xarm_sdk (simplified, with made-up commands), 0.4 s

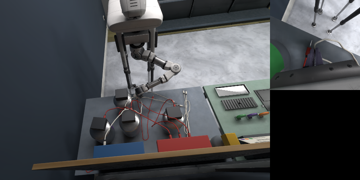R 493 -41 774, -33 -7 -94, -58 80 14, 5. Base. Camera 1148 -26 1910, -54 -3 -84, 8 99 -9
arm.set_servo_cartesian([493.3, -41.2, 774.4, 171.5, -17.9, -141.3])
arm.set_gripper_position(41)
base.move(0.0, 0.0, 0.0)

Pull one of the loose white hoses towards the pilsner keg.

arm.set_servo_cartesian([493.4, -41.1, 774.4, 171.5, -17.9, -141.3])
arm.set_gripper_position(204)
